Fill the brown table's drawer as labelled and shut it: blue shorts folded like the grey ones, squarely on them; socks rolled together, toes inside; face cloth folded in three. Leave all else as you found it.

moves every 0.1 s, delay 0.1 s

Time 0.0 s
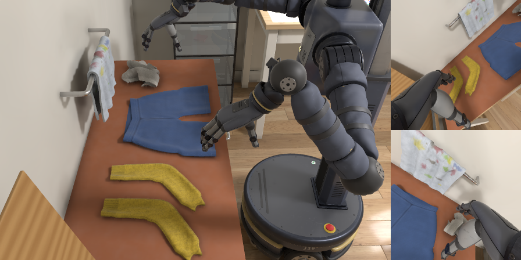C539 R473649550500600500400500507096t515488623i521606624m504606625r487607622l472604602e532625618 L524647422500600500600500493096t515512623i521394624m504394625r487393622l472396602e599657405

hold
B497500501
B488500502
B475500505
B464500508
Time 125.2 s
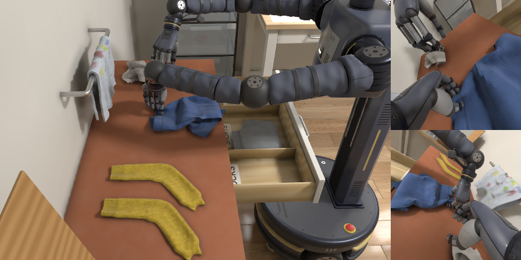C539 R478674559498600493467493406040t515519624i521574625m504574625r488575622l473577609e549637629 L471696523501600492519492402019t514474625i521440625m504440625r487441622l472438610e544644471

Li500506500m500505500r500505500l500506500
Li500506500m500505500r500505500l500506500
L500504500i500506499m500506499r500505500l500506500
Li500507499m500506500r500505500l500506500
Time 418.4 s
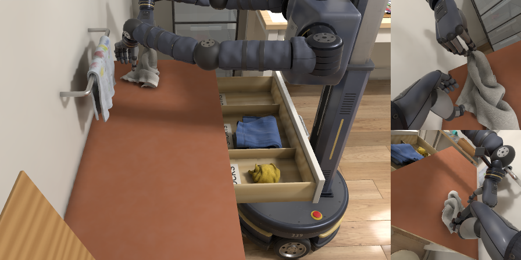C539 R455676611500600500495500400000t513546623i522547625m501553628r487547622l473549609e527642651 L438683580493600501543503410044t515483624i521424625m504424625r487423622l472421609e512634508

L497504503
L498501501
hold
L500500500
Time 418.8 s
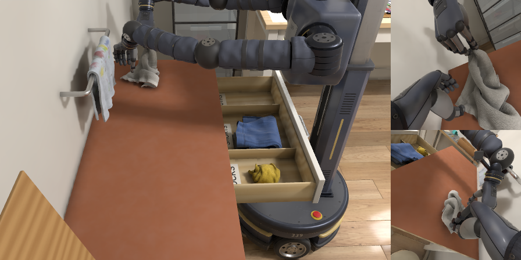C539 R455677611500600500495500400000t513546623i522547625m501553628r487547622l473549609e527643651 L437685580492600500544504410044t515483624i521424625m504424625r487423622l472421609e513635512

hold
Lr500501500l500501500
L501501500t501494500i500503500m500501500
L501503499500501501500t500498500i500502500
L501507498500502501500t501493500i500504500m500502500
L501510497500503501500t500502500i500499500m500501500
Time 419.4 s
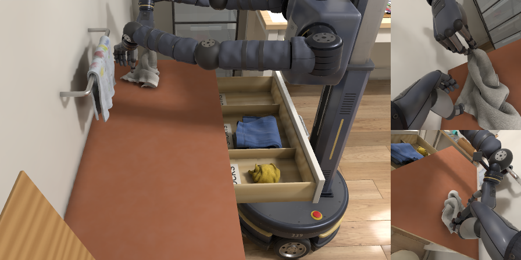C539 R455677611500600500496500400000t513546623i522547625m501553628r487547622l473549609e527643651 L437686580491600501542504409039t515479624i521426625m504425625r488424622l472422609e513636511

L500511497500503501500i500499500
L500511498500503501500
L501511500
L501511500500501500500
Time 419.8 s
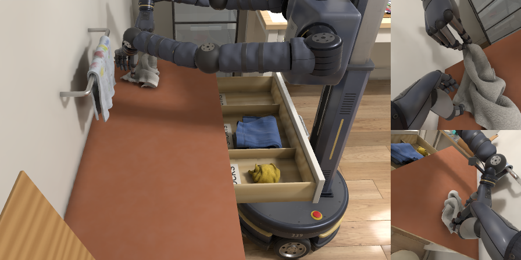C539 R455677611500600500496500400000t513546623i522547625m501553628r487547622l473549609e527643651 L437690579490600501539505408041t515481624i521425625m504426625r488424622l472422609e513639511

L500511500
L500510500
L500508500
L500505500
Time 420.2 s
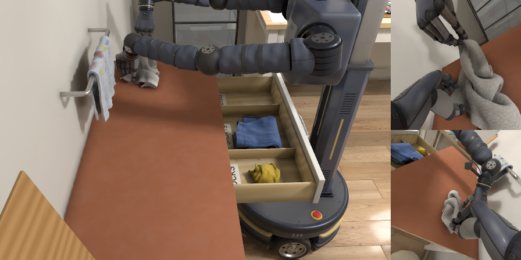C539 R455677611500600500495500400000t513546623i522547625m501553628r487547622l473549609e527643651 L437695579490600501538505408041t515482624i521425625m504426625r488424622l472422609e514641513

hold
hold
Lt501499501
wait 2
L500505499499500499500t500494500i500505500m500505500r500505500l500504500
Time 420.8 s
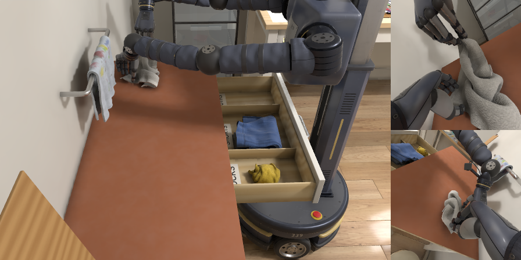C539 R455677611500600500495500400000t513546623i522547625m501553628r487547622l473549609e527643651 L437695579490600501538504408041t515482625i521425625m504426625r488424622l472422609e514641513

L501506499498499498500
Lt500494500r500505500l500504500
Lt501494500i500505500m500505500r500505500l500504500
Lt501494500i500505500m500505500r500505500l500505500
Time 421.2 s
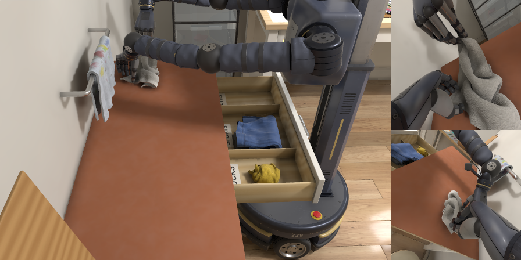C539 R455677611500600500496500400000t513546623i522547625m501553628r487547622l473549609e527643651 L437695579492600499539502408033t514478625i521430625m504431625r488430622l472427609e514641515

Lt501494499i500505500m500505500r500505500l500505500
Lt501493499i500505500m500505500r500505500l500505500
L500506500501500500500t501493500i500505500m500505500r500505500l500505500
Lt501495500i500505500m500505500r500505500l501506500
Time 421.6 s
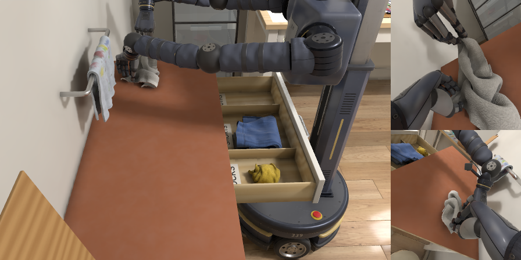C539 R455677611500600500496500400000t513546623i522547625m501553628r487547622l473549609e527643651 L437695579491600499539502408023t514473624i521434626m504436625r488436622l472432609e514641515

L500505499501500500500t501495500i500506500m500505500r500505500l501506500
L500506499501500500500t501494500i500506500m500505500r500505500l500506500
R499501500 L500506499501500500500t501494500i500506500m500505500r500505500l500506500
L500506499501500500500t501494500i500506500m500505500r500505500l500506500
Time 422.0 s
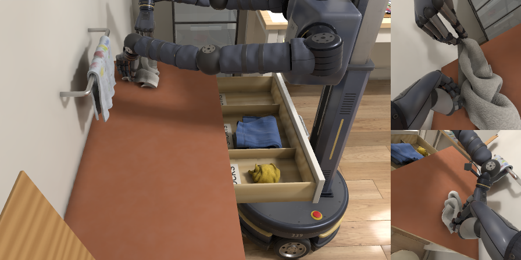C539 R455677611500600500495500400000t513546623i522547625m501553628r487547622l473549609e527643651 L437695579491600501539504408013t514469625i521440626m504442625r488442622l472440610e514641513

L500506499501500500500t501493500i500507500m500505500r500505500l500506500
L500506499501500500500t501493500i500507500m500505500r500505500l500506500
L500506499501500500500t501493500i500508499m500506500r500505500l500506500
L500506499501500500500t501495499i500508498m500506500r500506500l500505500
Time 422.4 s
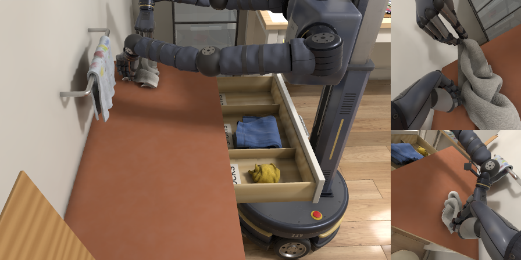C539 R455677610500600500495500400000t513546623i522547625m501553628r487547622l473549609e527643651 L437695579490599502539506408003t514465625i521446627m504448626r487448622l472447610e514642512

L500507499501500500500t502487496i499509497m501503498
L500507499501500500500t504470488i498516493m501508495
Lt506457478i497523489m501511493
Lt507454475i497526487m501513493
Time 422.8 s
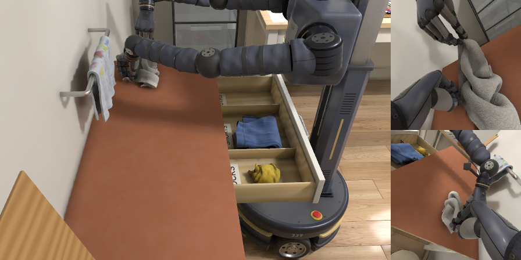C539 R455677610500600500496500400000t513546623i522547625m501553628r487547622l473549609e527643651 L437695579490599504539507408000t513463625i521448626m503449626r487453622l472451610e514643510

hold
hold
Lt507456475
hold
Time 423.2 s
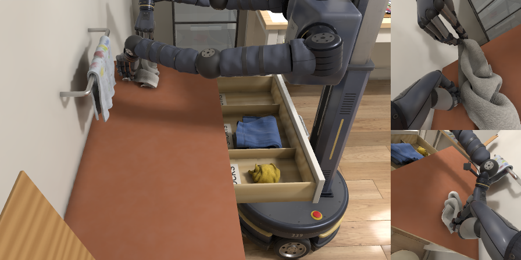C539 R455677610500600500496500400000t513546623i522547625m501553628r487547622l473549609e527643651 L437695579489599504539508408000t514462625i522448626m505449626r487453622l472451610e514643510

hold
L500504501
R499500500 L501502501
R498499500 L502497502499501499500
R499498500500501500500 L503490502499501498500
R500497500 L505485501499502498500m500514492e498487498
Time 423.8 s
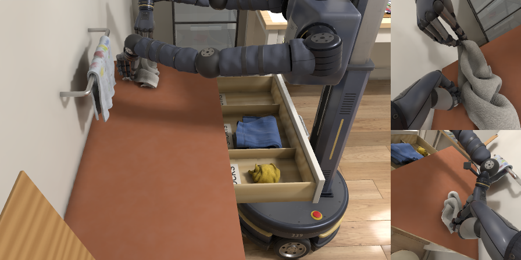C539 R454677610500600500495500400000t513546623i522547625m501553628r487547622l473549609e527642650 L438694580491600503538506408000t514462625i522448626m505448626r487453622l472451610e514642510

R500496500500500500500 L506483499499503498500e498488496
R500496500500499500500 L506483498499503498500e498491496
R500497499500498500500 L507485498499504498500e499494495
R500497500 L507485497499504498500i496527486e499491493
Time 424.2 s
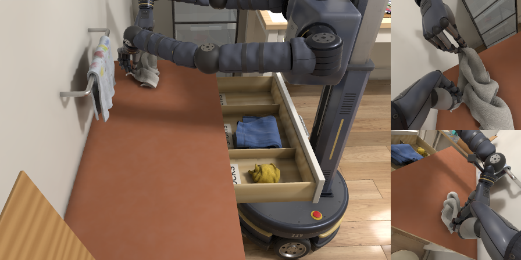C539 R454675611500600500496500400000t513546623i522547625m501553628r487547622l473549609e527642650 L440687580494600502535504406000t513460625i522448626m502449626r487453622l472451610e513638509

R500497499501499500500 L508485496500504498500e498492491
R501497499501499500500 L509485495500504498500t507457475
R501496499500499500500 L509486495499504498500
R500496499500499500500 L510486494499504498500
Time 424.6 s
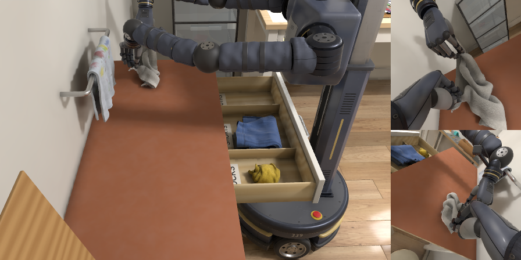C539 R454674610500600500498500400000t513546623i522547625m501553628r487547622l473549609e526641650 L444680577497600501528502404000t514459625i523447626m502449626r487453622l472451610e512634504

R500497499500499500500 L511486493500504498500
R501497498500499500500 L511487492500503498500
R501496498500499500500 L511489491499503498500
R501497499 L509491493499503498500
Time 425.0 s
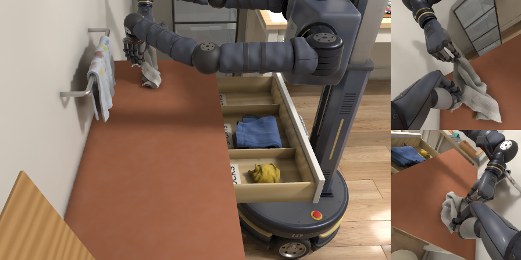C539 R455672609500600500499500400000t513546623i522547625m501553628r487547622l473549609e526640649 L449675575499600501524501403000t514459624i523447627m502449626r487453622l472451610e512632499

R501498500 L506494495
R501499500 L503497497
hold
L501500500500501500500
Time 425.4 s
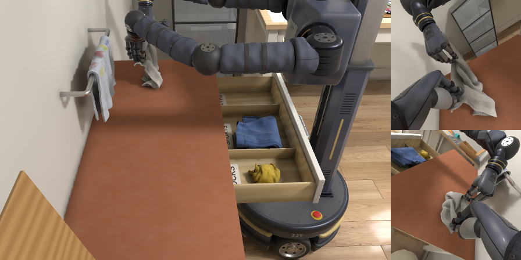C539 R455672609500600500500500400000t513546623i522547625m501553628r487547622l473549609e526640649 L451673573500600500522500402000t514459624i523447627m502449626r487453622l472451610e512631496

hold
hold
R501496499500499500500 L501496499
R503492499 L504491497
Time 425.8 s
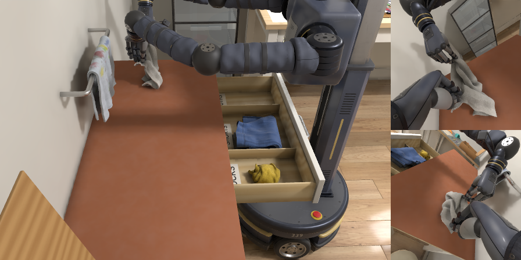C539 R455672609500600500500500400000t513546623i522547625m501553628r487547622l473549609e526640649 L451673573500600500521500402000t514459624i523447627m502449626r487453622l472451610e512631496

R506485497 L507484495500501500500
R509479496500499500500 L510479493500502500500
R511476496 L513475493500502500500
R512477496e503490508 L514475492500502500500
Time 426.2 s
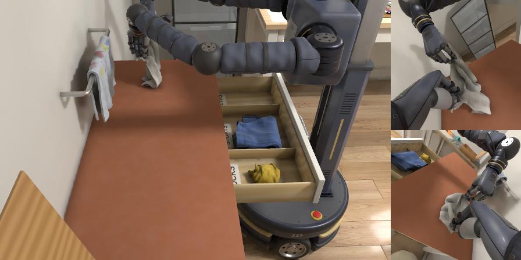C539 R458664608500600500501500400000t513546623i522547625m501553628r487547622l473549609e526638650 L455665571500600500519500402000t514459624i523447627m502449626r487453622l472451610e512629492

R513478496500499500500 L515476493500502500500
R513478496 L516477493500502500500e502487485
R514479496500499500500 L516478493500502500500e502486486
R515480496 L517479493500502500500
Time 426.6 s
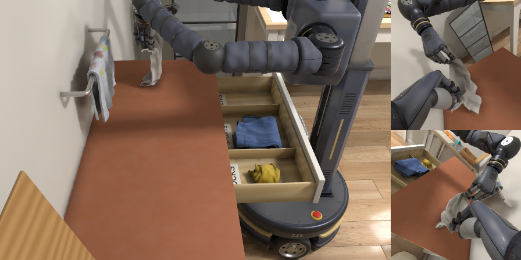C539 R463655607500600500502500400000t513546623i522547625m501553628r487547622l473549609e528635654 L461655568500600500516500401000t514459624i523447627m502449626r487453622l472451610e512624485

R516481496499499500500 L518480493500502499500
R516482496 L518481494500502499500
R516483497500499499500 L519482495500502500500
R517484496500498499500 L520484494500502500500
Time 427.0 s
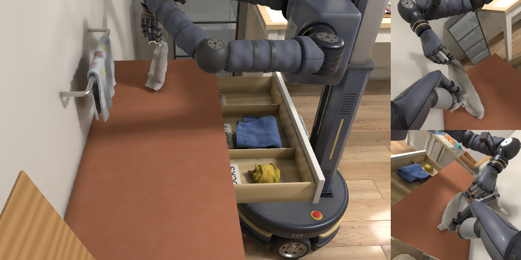C539 R470647605500600500503500400000t513546623i522547625m501553628r487547622l473549609e530633657 L469646565500600500513500401000t514458624i523447627m502449626r487453622l472451610e514620480

R518484496 L520484494
R519484496 L521484494500501499500
R521485496500499500500 L522485495
R522486497 L523486494500501500500e505490488
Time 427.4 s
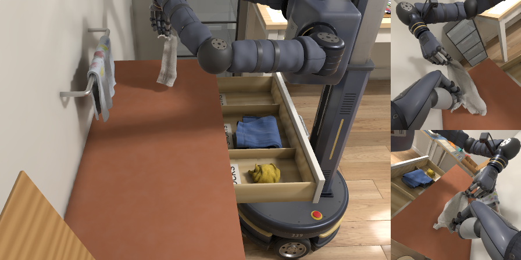C539 R478640603500600500505500400000t513546623i522547625m501553628r487547622l473549609e532631660 L478640563500600500511500401000t514458624i523447627m502449626r487453622l472451610e515617474

R522486496 L524486494500502500500
R523486496 L525487494
R524488496500499500500e508496509 L526488495
R524489496e508495509 L526488495500501500500
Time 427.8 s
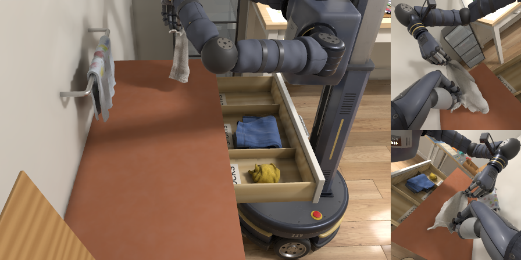C539 R488634602500600500506500400000t513546623i522547625m501553628r487547622l473549609e535630663 L489634560500600500510500400000t514458624i523447627m502449626r487453622l472451610e518614469

R524489496500499499500 L526489495500502500500
R523491497 L525491495
R518493498 L519494497
R512496498 L512496499
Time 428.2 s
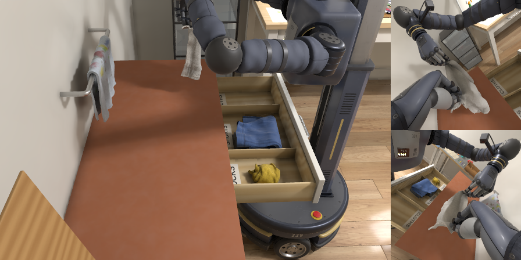C539 R498630601500600500507500400000t513546623i522547625m501553628r487547622l473549609e538629667 L500630558499600500508500400000t514458624i523447627m502449626r487453622l472451610e520612464

L506498500500501499500
R501500500
hold
hold
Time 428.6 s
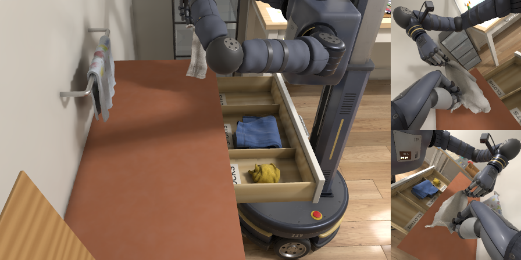C539 R500629600500600500507500400000t513546623i522547625m501553628r487547622l473549609e539629668 L502629558500600500507500400000t514458624i523447627m502449626r487453622l472451610e520611463

hold
hold
hold
hold
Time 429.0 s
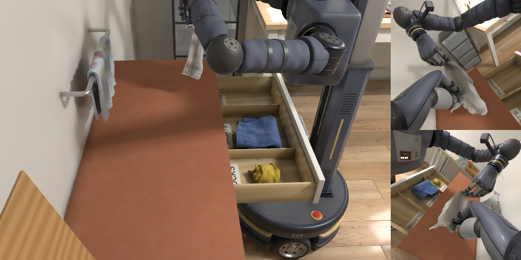C539 R500629600500600500507500400000t513546623i522547625m501553628r487547622l473549609e539629668 L502629558500600500507500400000t514458624i523447627m502449626r487453622l472451610e520611463

hold
hold
hold
hold
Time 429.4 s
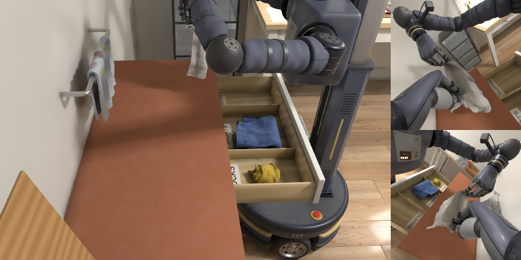C539 R500629600501600500507500400000t513546623i522547625m501553628r487547622l473549609e539629668 L502629558500600500507500400000t514458624i523447627m502449626r487453622l472451610e520611463

hold
hold
hold
hold
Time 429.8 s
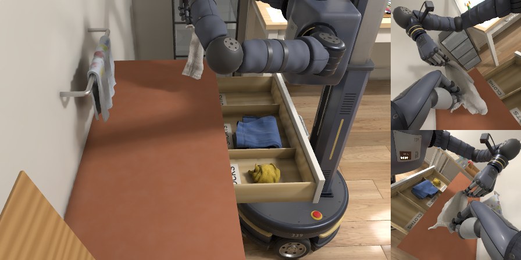C539 R500629600500600500507500400000t513546623i522547624m501553628r487547622l473549609e539629668 L502629558500600500507500400000t514458624i523447627m502449626r487453622l472451610e520611463

hold
hold
hold
hold
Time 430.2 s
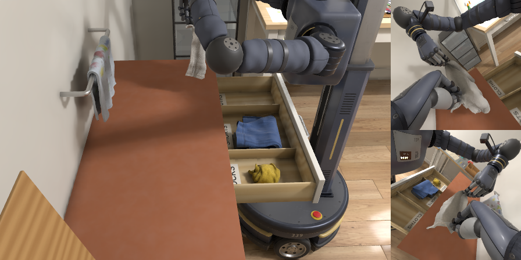C539 R500629600500600500507500400000t513546623i522547624m501553628r487547622l473549609e539629668 L502629558500600500507500400000t514458624i523447627m502449626r487453622l472451610e520611463

hold
hold
hold
hold
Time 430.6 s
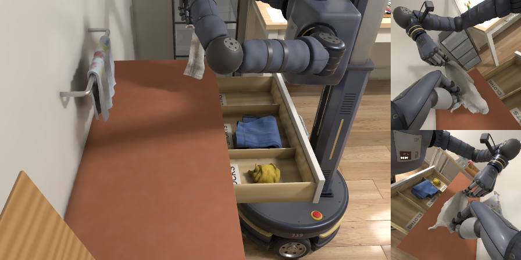C539 R500629600500600500507500400000t513546623i522547624m501553628r487547622l473549609e539629668 L502629558500600500507500400000t514458624i523447627m502449626r487453622l472451610e520611463

hold
hold
hold
hold
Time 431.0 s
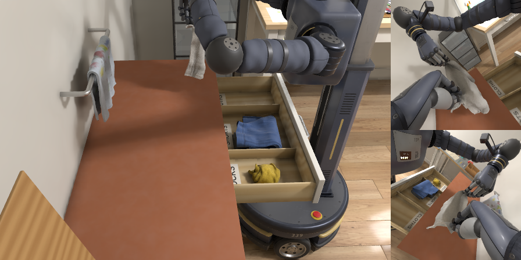C539 R500629600500600500507500400000t513546623i522547624m501553628r487547622l473549609e539629668 L502629558500600500507500400000t514458624i523447627m502449626r487453622l472451610e520611463

hold
hold
hold
hold
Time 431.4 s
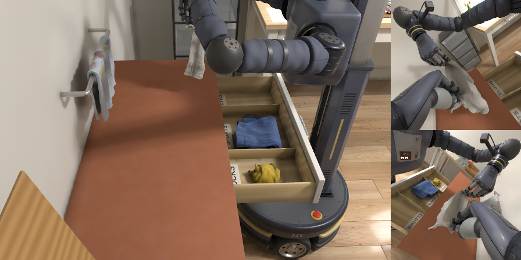C539 R500629600500600500507500400000t513546623i522547624m501553628r487547622l473549609e539629668 L502629558500600500507500400000t514458624i523447627m502449626r487453622l472451610e520611463

hold
hold
hold
R501500499 L501501499500498500500
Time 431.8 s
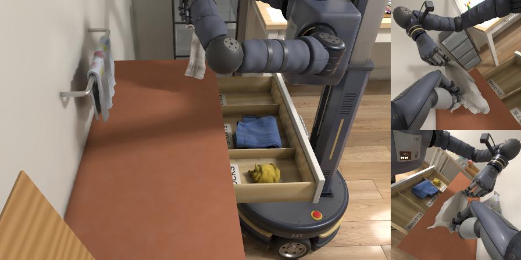C539 R500629600500600500507500400000t513546623i522547624m501553628r487547622l473549609e539629668 L502629558500600500507500400000t514458624i523447627m502449626r487453622l472451610e520611463

R502500498 L503503498500496500500
R505501497 L505504496500492500500
R506502497 L507506495500490500500
R507502496 L508507494500488501500e508494487
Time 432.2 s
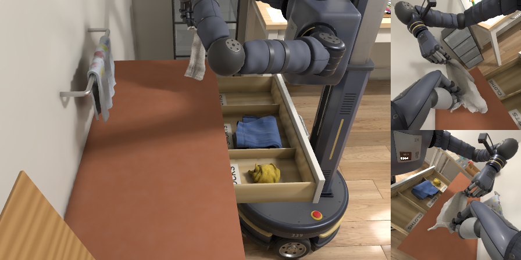C539 R502629599501600500507500400000t513546623i522547624m501553628r487547622l473549609e539629668 L503630557500600500516500401000t514458624i523447627m502449626r487453622l472451610e521611461

R507502496500501500500 L508507494500487500500
R508503496 L508507494500487500500
R507503496500501500500 L508508494499488500500
R507502495 L508508494499488500500
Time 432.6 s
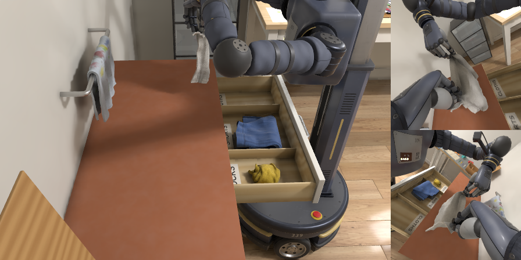C539 R505631597500600500506500400000t513546623i522547624m501553628r487547622l473549609e540630669 L507634554500600500536500407000t514458624i523447627m502448626r487453622l472451610e525609455

R507502496 L508508494500487500500
R508503496500501501500 L508508494500487500500
R507503496 L508507494500488500500
R507502496 L508507495500488500500t507467479
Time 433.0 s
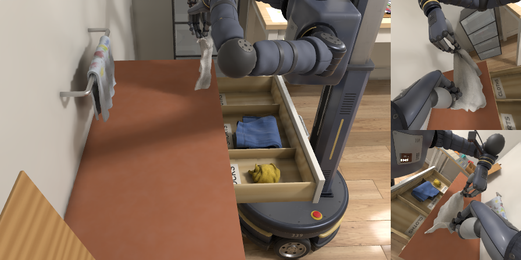C539 R508632596499600500505500400000t513546623i522547624m501553628r487547622l473549609e541631670 L511638552500600500553500415000t513451622i522452625m502448626r487453622l472451610e528607452

R506502496 L507507495500488500500i496522488
R505502497500501499500 L506506496500491500500
R503501499 L504503497499495500500
R502500500500500500500 L502501499499498500500
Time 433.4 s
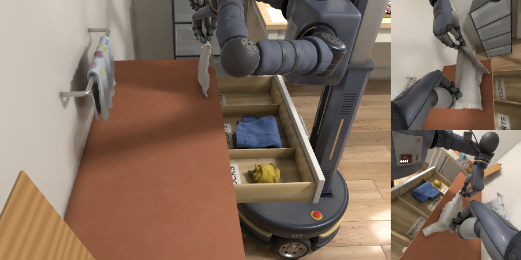C539 R510633594500600500504500400000t513546623i522547624m501554628r487547622l473549609e541631670 L513640550500600500564500423000t513451622i522452625m502448626r487453622l472451610e529606451

hold
R500500500
hold
hold
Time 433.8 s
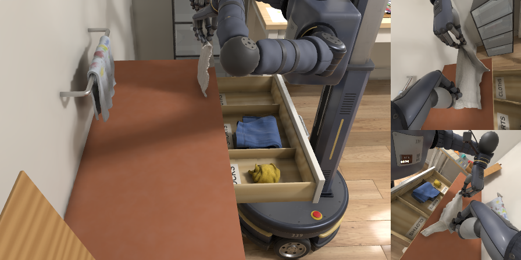C539 R511633594500600500504500400000t513546623i522547624m501554628r487547622l473549609e542631671 L514640550500600499564500424000t513451622i522452625m502448626r487453622l472451610e529606452

hold
hold
hold
hold
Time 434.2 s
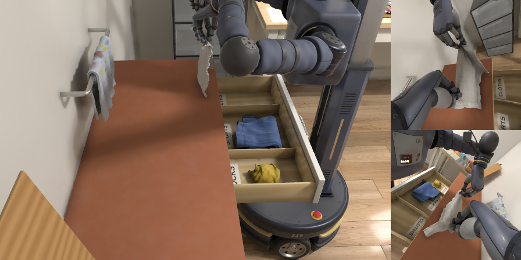C539 R511633594500600500504500400000t513546623i522547624m501553628r487547622l473549609e542631671 L514640550500600499564500424000t513451622i522452625m502448626r487453622l472451610e529606452

hold
hold
hold
hold
